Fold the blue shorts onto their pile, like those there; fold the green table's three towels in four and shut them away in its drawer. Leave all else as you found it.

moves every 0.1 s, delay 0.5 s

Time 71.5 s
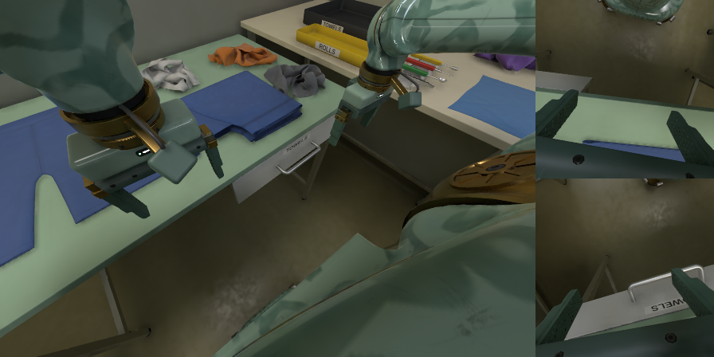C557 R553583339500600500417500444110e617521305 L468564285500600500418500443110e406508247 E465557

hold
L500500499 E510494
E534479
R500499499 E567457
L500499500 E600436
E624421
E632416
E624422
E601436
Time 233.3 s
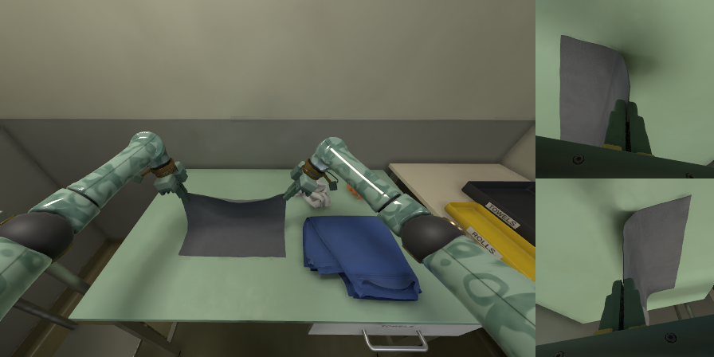C539 R517613366446584504492499400001e577576298 L430617367524597501496500600002e403568295 E500538

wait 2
R500501494503499498500 L499502495503501500500
R499503488505499497500 L499504490505501500500
R498505485506499496500 L499506486506501499500
R499506485507499496500 L499506486506501499500
R499508484506499496500 L499508487506501499500
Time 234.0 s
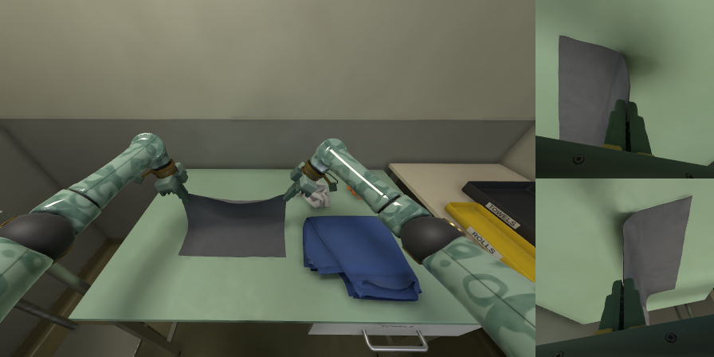C539 R517613365446584504492500400001e577576298 L430617367524597501496500600002e403568295 E500538

R500510484506500497500 L499509487506501500500
R500511484508500498500 L499511486507501500500
R500514482509499499500 L500513485508501500500
R500516481509499500500 L500515484509501499500
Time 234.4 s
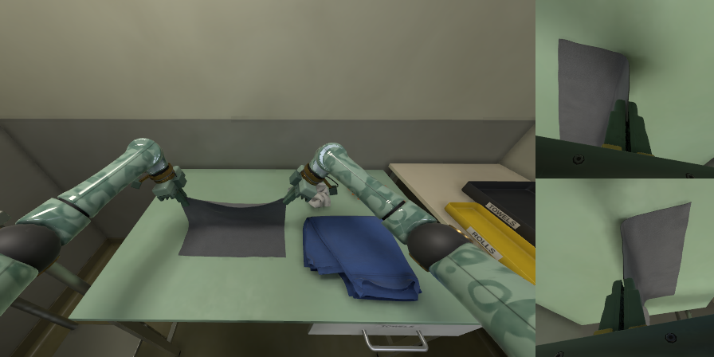C539 R517615361450586509494507400001e582581295 L430619363524597508498492600002e395573288 E500538

R500518481509500500500 L500517485510500499500
R499519481509500500500 L500517485510500500500
R500518483509500501500e508520476 L501515486509500500500
R500517484509500501500 L501514487509500500500
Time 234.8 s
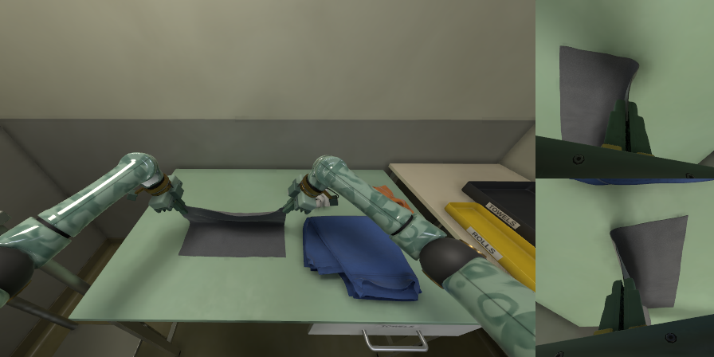C539 R517620354454587519494518402001e588587288 L429624357524595517499483598002e388577279 E500538

R500515485508500500500 L500513488508500500500
R499514486508500500500 L500513488508500500500
R500514487508500500500 L500512489508500499500
R500514488508500500500 L501511491508501499500
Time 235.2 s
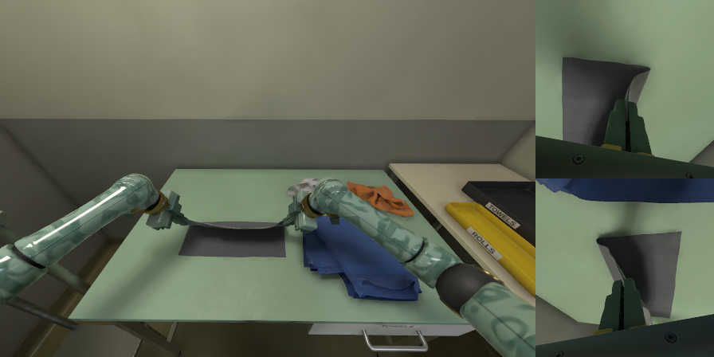C539 R516627347454584530495531405001e593595279 L429631351525592530499469595002e382581268 E500538

R500513490508500500500 L500510493508500500500
R500513492506500500500 L500511494506500500500
R500513494504500500500 L500511494504500500500
R500512495 L500510496
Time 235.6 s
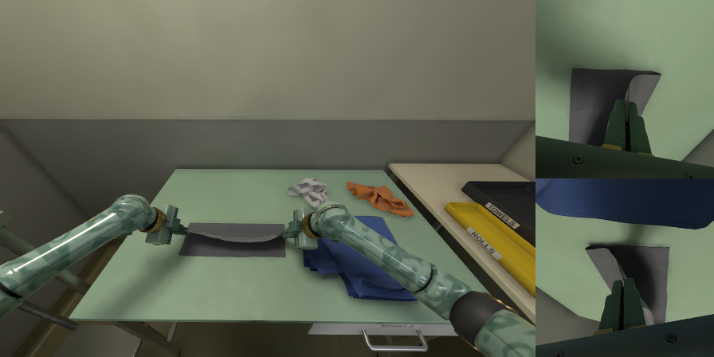C539 R516634341454579540495542410001e595601270 L429637346525588541499458591002e379584260 E500538

R500512496502500500500 L500509497502500500500
R500507497 L500505498
L500502499
hold
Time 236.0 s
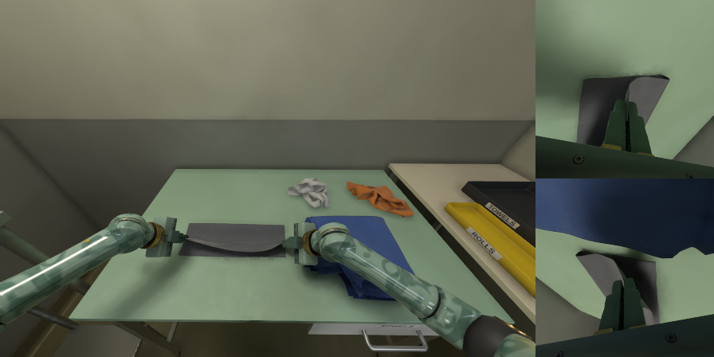C539 R516640337454575547495551414001e596605264 L429641343526583550499449586002e377585255 E500538

hold
hold
hold
R501499500 L500498496
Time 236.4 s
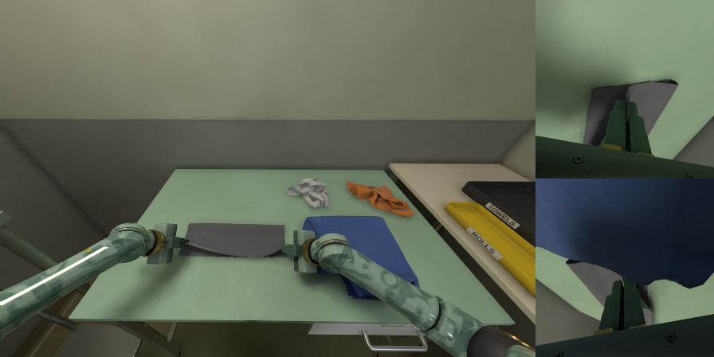C539 R516644335454574549495553415001e596606261 L429644342526582551499447585002e377586253 E500538

R501498500500500500508 L500496494500500500510
L499496494500500500508
R500497499500500500518 L499496496500500500509
R500496498 L500497497
R500495497501500500523 L500496496500500500510
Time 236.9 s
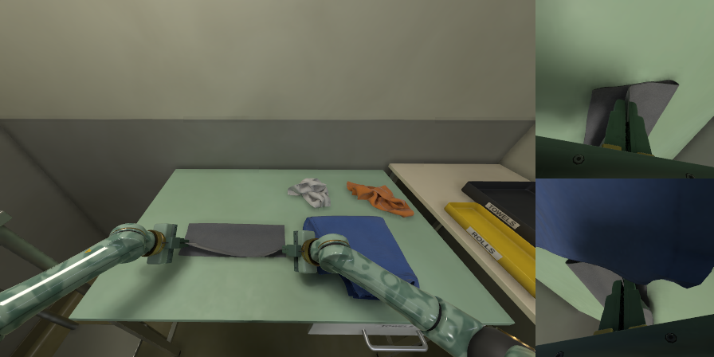C539 R516644335454574549495553415001e596606261 L429645342526582551498447585002e377586253 E500538

R501492493 L500493492
R502490490500500500505 L499489487500500500505
R501487489 L495486486
R497502502 L500501499
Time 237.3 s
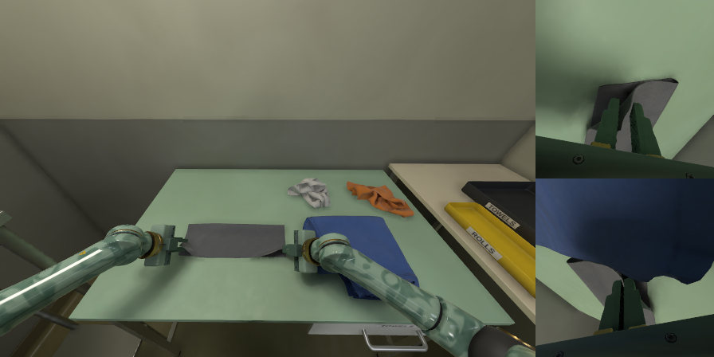C539 R516643335454574549495553415007e597606262 L429643340526582551498447585019e376585252 E500538

hold
L500501499
hold
hold
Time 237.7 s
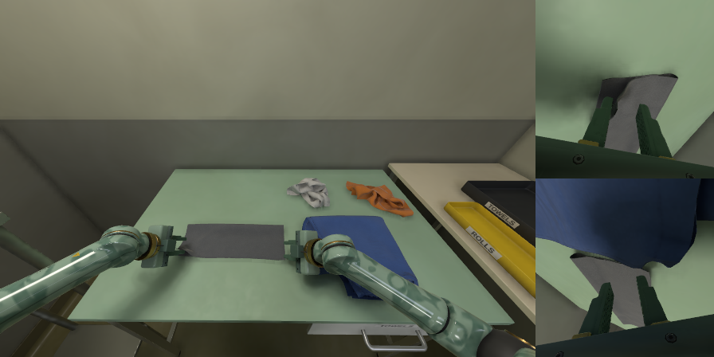C539 R516639332454574549495553415029e598605260 L429641338525582551499447585030e374583251 E500538

hold
Le502505497
L499500500e507515493
Le513524489
L501499500e517528487
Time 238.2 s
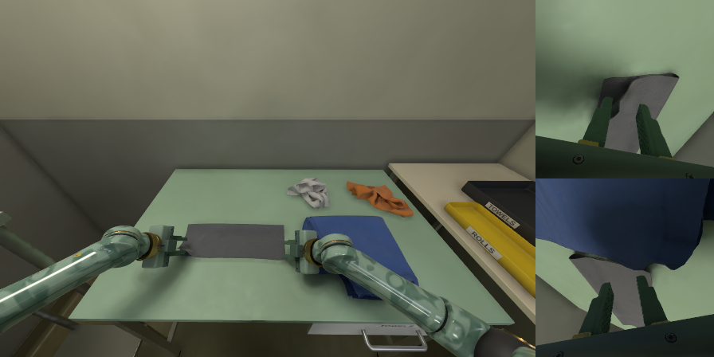C539 R516641334454574549495553415029e597605261 L429641338525582551499447585030e374584251 E500538

R501499499501500500500 L502499500e521530487
Le525531487
R500500500 Le529531489
Le533531490
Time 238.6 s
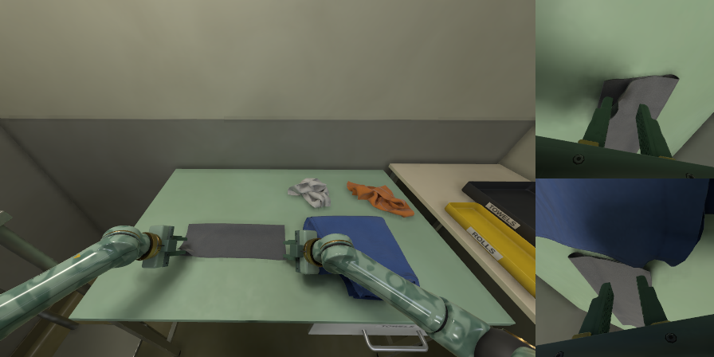C539 R517641333454574549495553415029e598605261 L430641338526582551498447585030e377586249 E500538

L501499500e537530492
Le531522495
L500500500
hold
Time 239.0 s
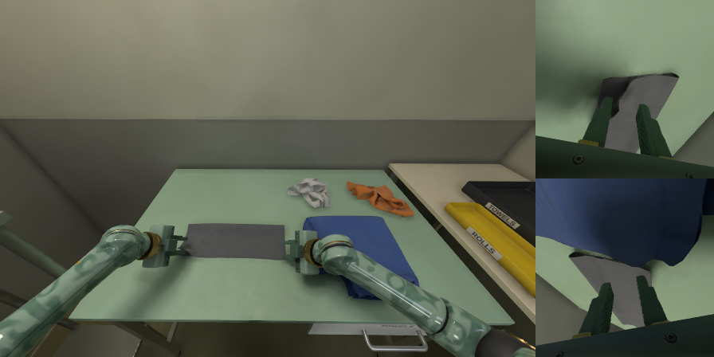C539 R517641333454574550495554416029e598605261 L430641338526582551498448585030e385599244 E500538

hold
hold
R501494496500500500507 L499494495501501500507
R501489493 L498489490
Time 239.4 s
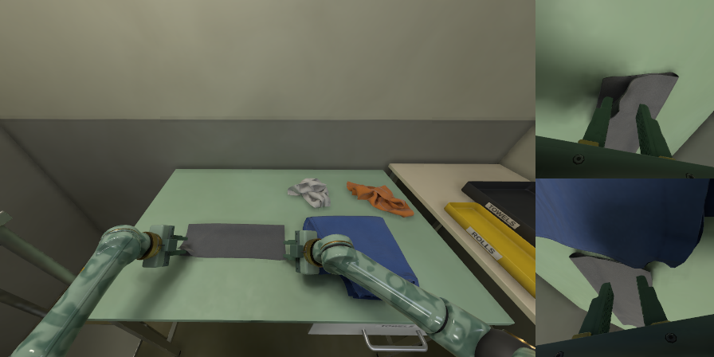C539 R517641334454574550495554416029e598605261 L430641338526582551498448585030e399611241 E500538

R502486492500500500496 L497487489500500500496
R502487494499501500500 L499487492499499499500e496498498
R503487498495506499500 L499488496496495499500
R502486500491511499500 L500489499493490498500
R502486501489513499500 L499488501491487498500
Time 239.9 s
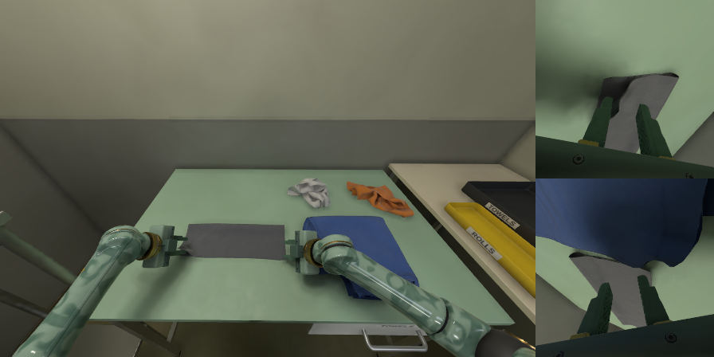C539 R517640333454574550495554416036e598605260 L429641337526582551499447585037e399611240 E500538

R503487500489513499500 L500488501490487498500
R504486500489514498500 L500488501490487498500
R504486501489514498504 L500489502491487498503
R504486502489514499500 L500489503491487498500
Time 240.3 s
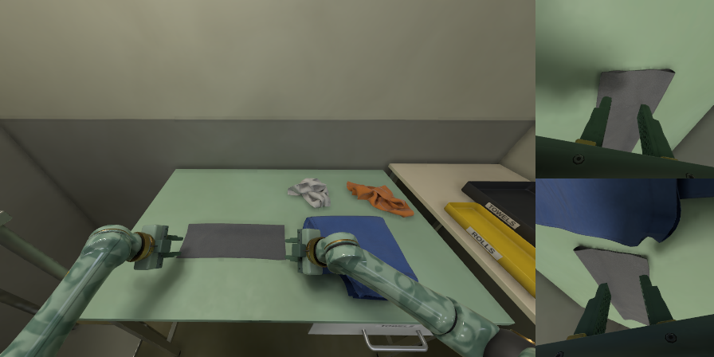C539 R518634331457576549490550414036e598604263 L428635334524583550494450587033e396609240 E500538

R504486502489513499500 L501489503490488498500
R505486502488513498500 L502488504490488498500e501492524
R505486503488514498504 L502489505491487498504
R505486504489514499500 L502489507491487498500
